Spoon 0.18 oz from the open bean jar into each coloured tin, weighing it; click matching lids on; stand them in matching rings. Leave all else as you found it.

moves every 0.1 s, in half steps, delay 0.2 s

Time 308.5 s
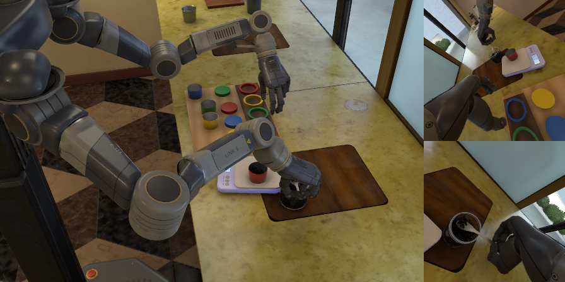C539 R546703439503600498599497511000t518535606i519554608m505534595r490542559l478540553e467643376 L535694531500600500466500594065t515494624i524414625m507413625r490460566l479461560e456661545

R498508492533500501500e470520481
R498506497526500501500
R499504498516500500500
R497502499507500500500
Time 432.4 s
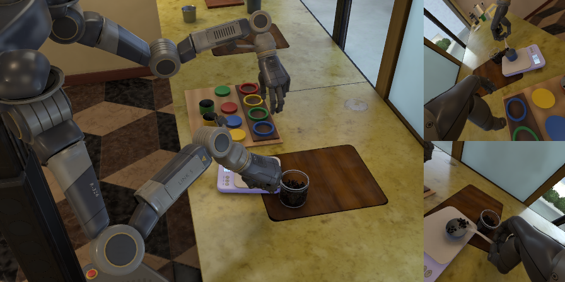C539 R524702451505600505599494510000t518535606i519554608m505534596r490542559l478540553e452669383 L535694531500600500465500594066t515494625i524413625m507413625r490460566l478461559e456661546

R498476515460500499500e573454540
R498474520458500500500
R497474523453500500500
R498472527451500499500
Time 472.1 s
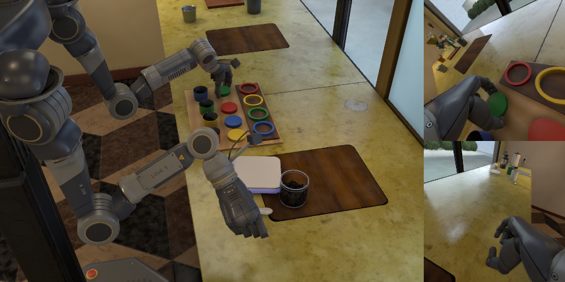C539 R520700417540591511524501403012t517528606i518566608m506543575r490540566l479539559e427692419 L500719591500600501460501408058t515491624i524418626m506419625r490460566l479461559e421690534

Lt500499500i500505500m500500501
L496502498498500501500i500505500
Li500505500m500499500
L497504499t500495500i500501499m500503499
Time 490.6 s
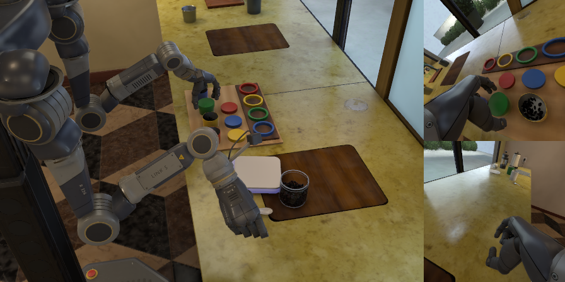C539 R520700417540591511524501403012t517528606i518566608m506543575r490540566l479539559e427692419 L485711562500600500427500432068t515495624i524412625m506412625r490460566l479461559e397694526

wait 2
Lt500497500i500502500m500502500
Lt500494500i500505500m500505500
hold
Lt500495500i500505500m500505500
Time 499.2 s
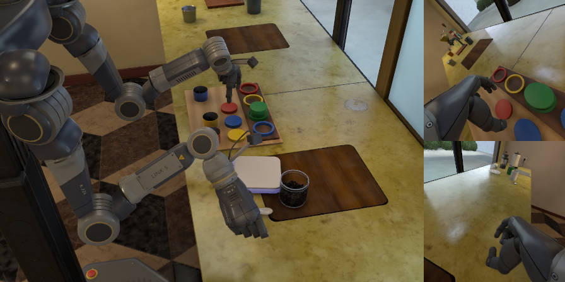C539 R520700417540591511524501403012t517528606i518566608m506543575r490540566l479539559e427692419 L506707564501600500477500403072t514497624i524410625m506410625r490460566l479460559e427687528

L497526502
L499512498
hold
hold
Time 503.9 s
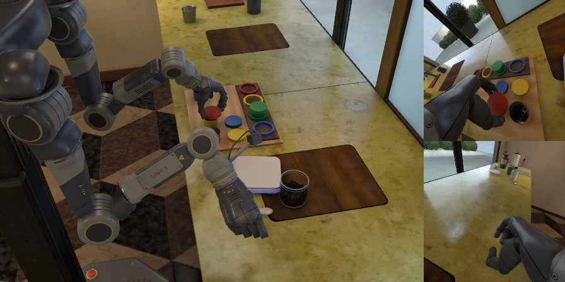C539 R520700417540591511524501403012t517528606i518566608m506543575r490540566l479539559e427692419 L491700532500600500424500435051t515487625i524422626m506420625r490458556l478458551e407693526

L498506478
L498514466501500502500
L497522460
L498526466
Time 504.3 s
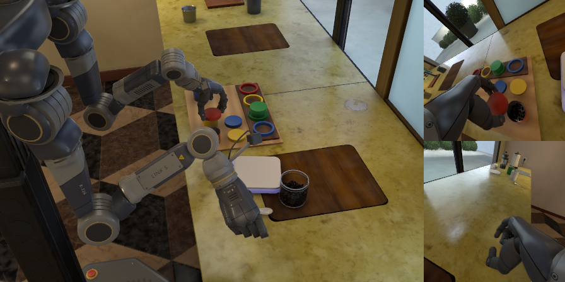C539 R520700417540591511524501403012t517528606i518566608m506543575r490540566l479539559e427692419 L491702528499600500424500435051t515487625i524422626m506420625r490458556l478458551e407693526

L497530479
L497528490
L498526497
L498522501
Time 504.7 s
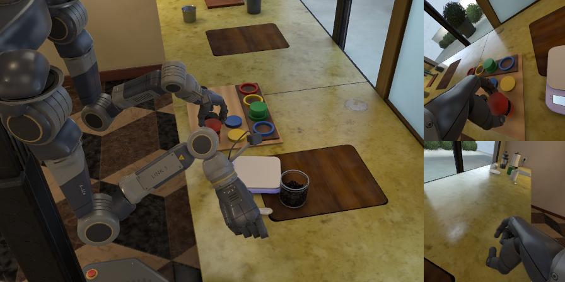C539 R520700416540591511524501403012t517528606i518566608m506543575r490540566l479539559e427692419 L491708522499600500424499435051t515487625i524422626m506420625r490458556l478458551e405694526

L498518501
L498510501
L498506501
hold
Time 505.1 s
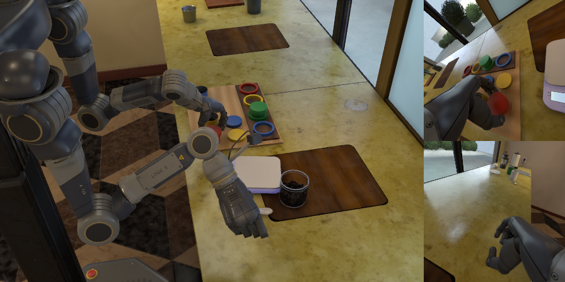C539 R520700417540591511524501403012t517528606i518566608m506543575r490540566l479539559e427692419 L491712522499600500424500435051t515487625i524422625m506420625r490458556l478458551e403694526

hold
Lt502488499i499508499m500502500r500499499
Lt501496500i499503500m500501500r500499500
Lt500501500i500499500m500499500r500501500
Lt500502500i500498500m500498500r500501500
Lt500503500i500497500m500496500
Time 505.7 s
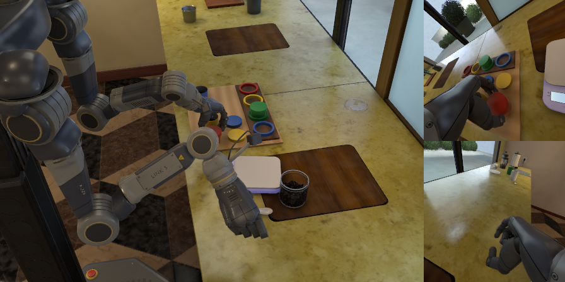C539 R520700416540591511524501403012t517528606i518566608m506543575r490540566l479539559e427692419 L491712522500600500424500435053t514489625i524422625m506420625r490458556l478458551e403694526

Lt500504500i500496500m500495500
Li500495500m500497500r500501502l500501501
Lt501501500r500501506l500502505
L497498499r500501505l500501504
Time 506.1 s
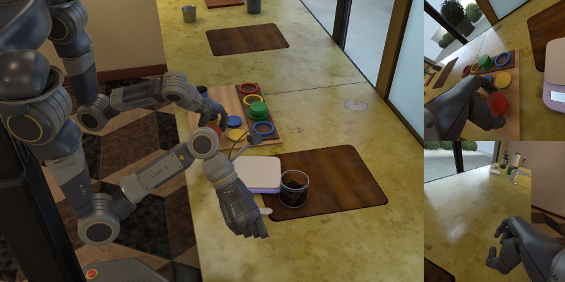C539 R520700417540591511524501403012t517528606i518566608m506543575r490540566l479539559e427692419 L491713522499600500424499435061t514492625i524418625m506415625r490459556l478458551e403694526

L497494499
L497490499t500499500r500500502l500500502
L497482499r500500502
L497476499r500500502
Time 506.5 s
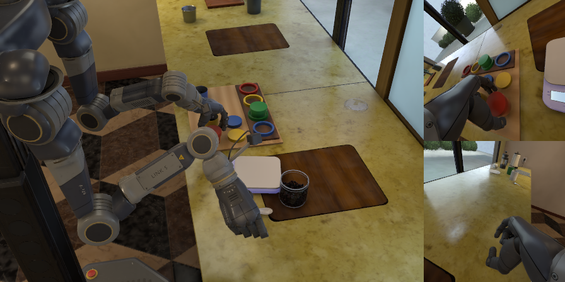C539 R520700417540591511524501403012t517528606i518566608m506543575r490540566l479539559e427692419 L491712522499600500424499435063t515492625i524415625m506415625r490460562l478460556e403694526

L497478499r500500502l501500502
L498486501r500500502
L498492501r500500502
Ll500501501
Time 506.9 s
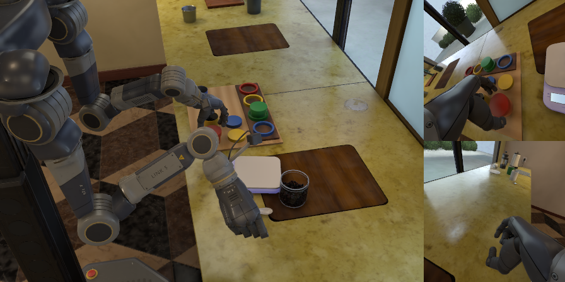C539 R520700417540591511524501403012t517528606i518566608m506543575r490540566l479539559e427692419 L491708522499600500424500435062t515492625i524415625m506415625r490460564l478460558e405694526

hold
hold
Lt500492500i499508500m500508501
Lt500488500i499512500m500512501
Lt500489500i500512500m500512500
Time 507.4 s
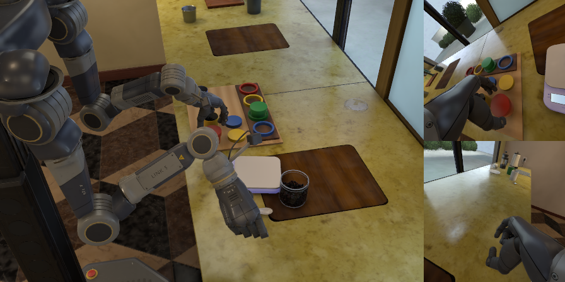C539 R520700417540591511524501403012t517528606i518566608m506543575r490540566l479539559e427692419 L491707522499600500424499435059t515490625i524417625m506417625r490460566l478461559e405693526

Lt500490500i500512500m500513500
Lt500490500i500512500m500513500
Lt500490500i500506500m500506500
Lt500491500i500506500m500505500
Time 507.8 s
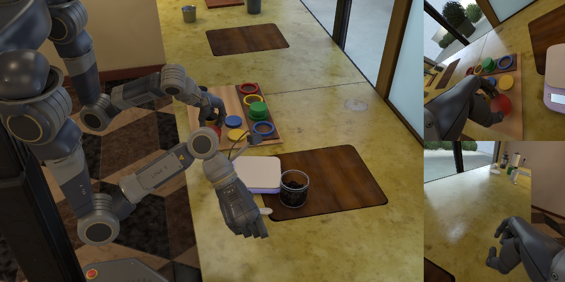C539 R520700417540591511524501403012t517528606i518566608m506543575r490540566l479539559e427692419 L491707522499600500424499435028t515476625i524433626m506434626r490460566l478461559e405693526

Lt501493498i499505499m500506498r500500499
Lt500498500i500503500m500502500r500500501
Lt500493498i500504499m500504499r500500499
Lt501485495i499507497m499506497r500500497l501499498
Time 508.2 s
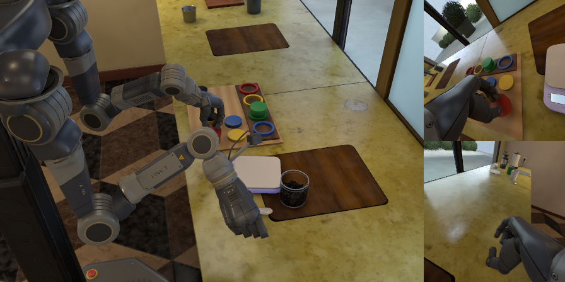C539 R520700417540591511524501403012t517528606i518566608m506543575r490540566l479539559e427692419 L491707522499600500424499435012t516467624i523440625m506441625r490460566l478461559e405693526

L498502501t500501500i500499500m500499500r499500500l501500500
L498508501r500500501
L497514499t499509503r500500502
L497516499
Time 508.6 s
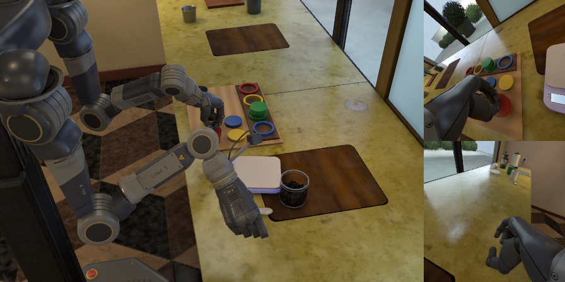C539 R520700417540591511524501403012t517528606i518566608m506543575r490540566l479539559e427692419 L491708522499600500424499435008t516464623i523441625m506441625r490460565l479461559e405694526

L497520499
L497528499i501498501
L497534499t500502501m500499501
L496540500t500502501i501497501m500498501
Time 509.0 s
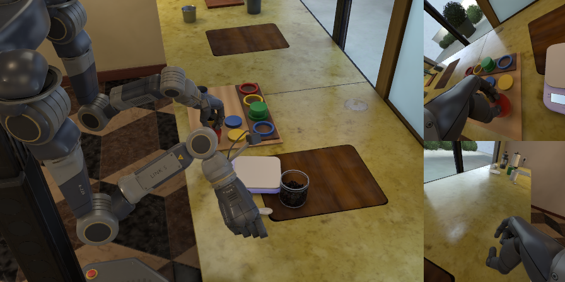C539 R520700416540591511524501403012t517528606i518566608m506543575r490540566l479539559e427692419 L491709522501600500424501435011t515466624i523441625m506440624r490460566l479461559e404693526

L497546502m500498501
L497550502i501497501
L495552503t502503502
L495546503i501496502m500498502
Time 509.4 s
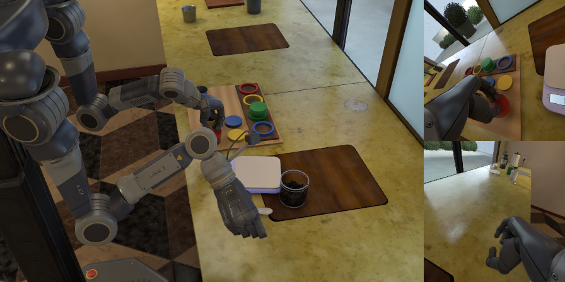C539 R519700416540591511524501403012t517528606i518566608m506543575r490540566l479539559e427692419 L491709522502600500424501435011t514466623i524441625m506440624r490460566l479461559e404693526

L495538503t502504502
L497524502t503505502i501496501m500498502
L497508502
L495496503i501495501
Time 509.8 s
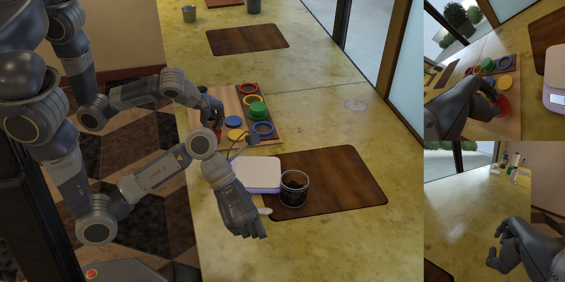C539 R520700416540591511524501403012t517528606i518566608m506543575r490540566l479539559e427693419 L491709522501600500424500435010t514465624i524441625m506440625r490460566l479461559e404694526

L496490500t503506501m500497501
L495488499t501503500i500499500
Lt499499499i499502499m500501499
Lt498497499i499503499
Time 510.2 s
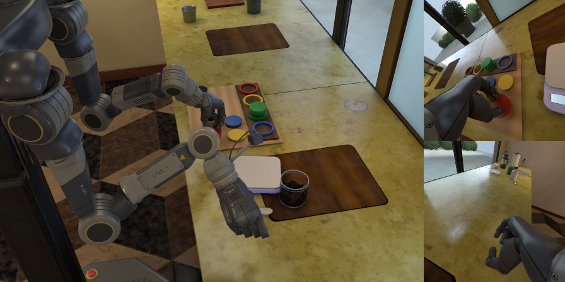C539 R520700417540591511524501403012t517528606i518566608m506543575r490540566l479539559e427693419 L491708522499600500424499435019t517471625i525436626m506437627r490460566l479461559e405694526

hold
hold
hold
Lt500504500i500496500m500496500
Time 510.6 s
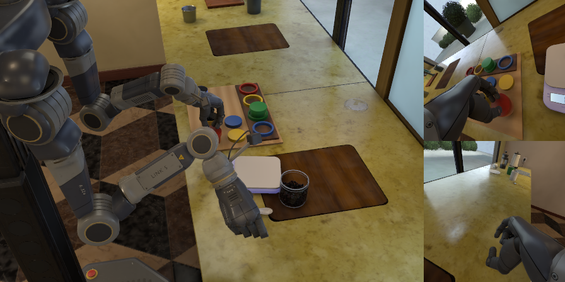C539 R520700417540591511524501403012t517528606i518566608m506543575r490540566l479539559e427692419 L491707522499600500424499435014t515468625i524439625m506439626r490460566l479461559e405694526

Lt500512500i500487500m500487500
Lt500520500i500480500m500480500
Lt500522500i500478500m500478500
hold
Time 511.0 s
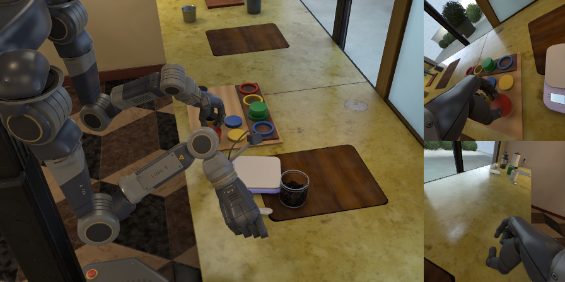C539 R520700416540591511524501403012t517528606i518566608m506543575r490540566l479539559e427692419 L491707522499600500424499435038t515479625i524427625m506426626r490460566l479461559e405693526

hold
hold
hold
L498500501
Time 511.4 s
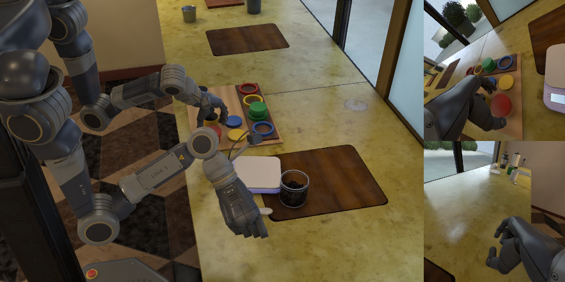C539 R520700417540591511524501403012t517528606i518566608m506543575r490540566l479539559e427692419 L491707522499600500424499435067t515494625i524412625m506412626r490460566l479461559e405693526

L498504501
L498508501
L498516501
L498520501
L498518501
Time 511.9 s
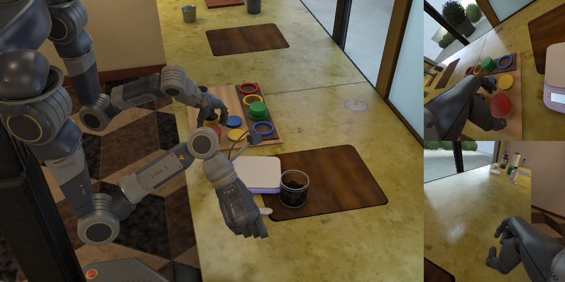C539 R520700417540591511524501403012t517528606i518566608m506543575r490540566l479539559e427692419 L491709522499600500424499435068t515494625i524412625m506412626r490460566l479461559e404694526

L498512501499500498500
hold
hold
hold
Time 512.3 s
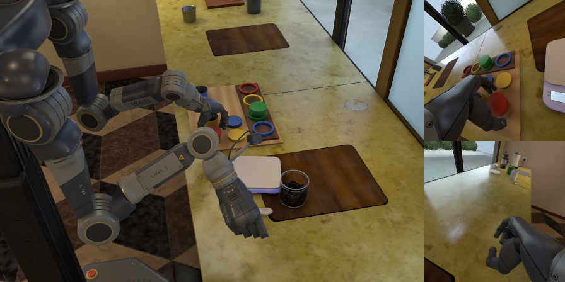C539 R520700417540591511524501403012t517528606i518566608m506543575r490540566l479539559e427692419 L491712522500600500424500435068t515494625i524412625m506412626r490460566l479461559e402694526

Lt500496500i500504500m500504500
Li500505500m500505500
Lt500496500i500505500m500505500
Lt500496500i500505500m500505500
Lt500496500i500505500m500505500
Lt500496500i500505500m500505500
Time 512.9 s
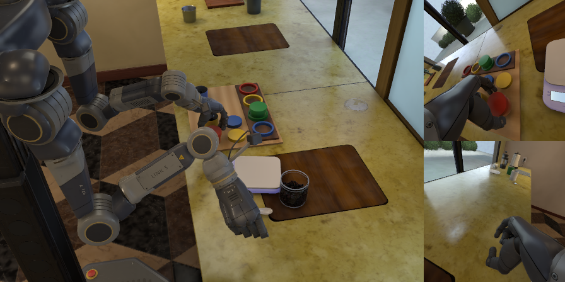C539 R520700417540591511524501403012t517528606i518566608m506543575r490540566l479539559e427692419 L491712522500600500424500435057t515490625i524418625m506418626r490460566l479461559e402694526

Lt500501500i500505500m500501500
Lt501487499i499505500m500506499r500500499l500500499
Lt502472495i499511498m500512496r500500497l500500498
Lt503461490i498517497m499518495l501500497
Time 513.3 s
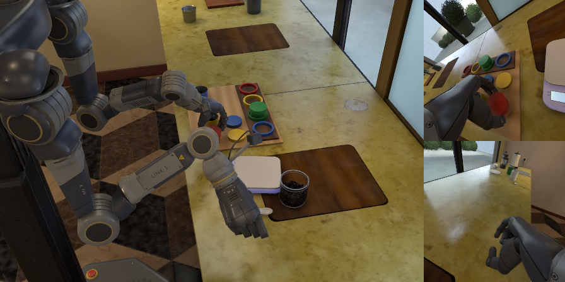C539 R520700417540591511524501403012t517528606i518566608m506543575r490540566l479539559e427692419 L491712522500600500424500435053t515489625i524422626m506421626r490460566l479461559e402694526

L498498501r500500497
L498488501t502462489i498520496m500520494r500500497l501499497
L498472501r500500497
L497452499r500500497l500500498
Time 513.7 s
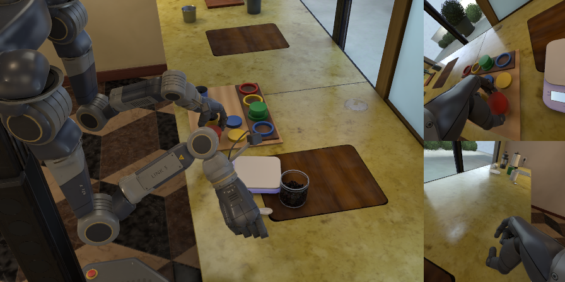C539 R520700417540591511524501403012t517528606i518566608m506543575r490540566l479539559e427692419 L491710522500600500424500435050t516486624i523422625m506421625r490460561l479461555e403694526

L499440498r500500497l500500498
L499448498
L497464499
L498482501r500499498l500499498
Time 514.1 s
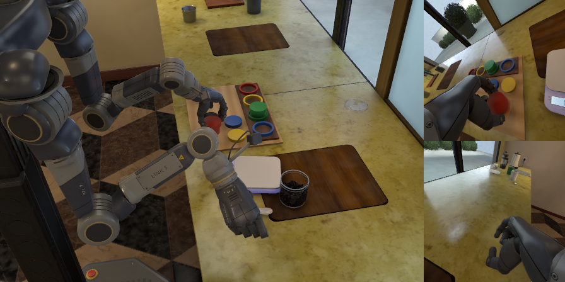C539 R520700417540591511524501403012t517528606i518566608m506543575r490540566l479539559e427692419 L491700522500600500424500435050t515486624i524422625m506421625r490460558l479460553e409693525

L498494501
hold
Lr499498499l500499499
L499500503t502465491i498519496m499519495
L504498514t502469493i499517497m499517496
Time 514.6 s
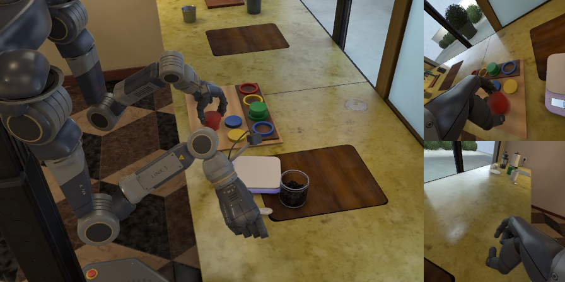C539 R520700417540591511524501403012t517528606i518566608m506543575r490540566l479539559e427692419 L491698522500600500424500435050t515486624i524422625m506421625r490459556l478459551e411693525

L511498531t501472494i499516497m500516496r500499500
L524498556500504500500t501474495i499514498m500515497
L532500576502506499500t501475495m500514497
L538500589502504499500t501479496i498511498m500512497
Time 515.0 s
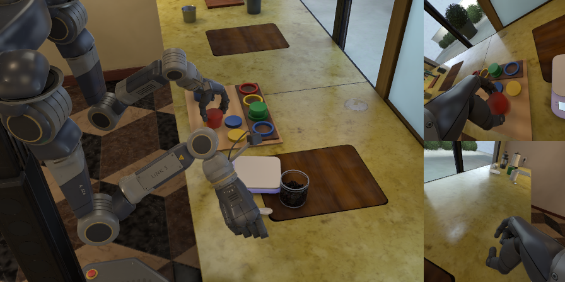C539 R520700416540591511524501403012t517528606i518566608m506543575r490540566l479539559e427692419 L495698532499600500423499436050t515487624i524422625m506421626r490457556l478459551e412692526

L540498593500504500500
L541498595499506498500
L541498595501506497500
L540498593502504499500
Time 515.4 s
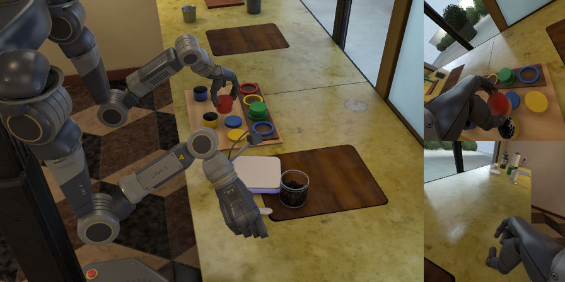C539 R520700417540591511524501403012t517528606i518566608m506543575r490540566l479539559e427692419 L505698552500600500421500439050t515487624i524422625m507421625r490457556l478459551e418691528

L541498592502504499500
L541498592501506497500
L540496593499506498500
L538496589500504500500
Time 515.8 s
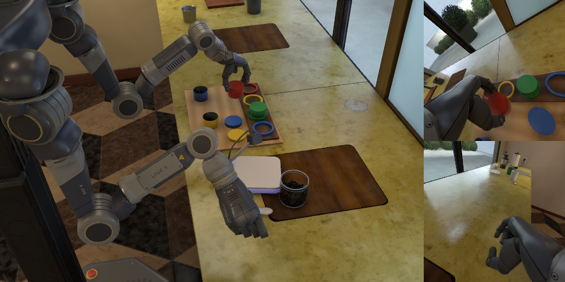C539 R520700417540591511524501403012t517528606i518566608m506543575r490540566l479539559e427692419 L513698571500600500418500442050t515487624i524422625m507421625r490457556l478459551e428687534

L535498582502504499500
L527498561
L515498537502502499500
L507498515
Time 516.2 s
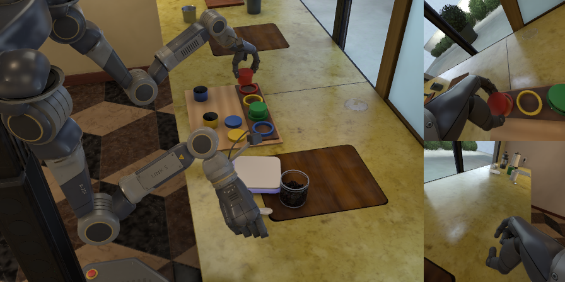C539 R520700417540591511524501403012t517528606i518566608m506543575r490540566l479539559e427692419 L521698589500600500417500445050t515487624i524422625m507421625r490457556l478459551e437680542

hold
hold
hold
hold
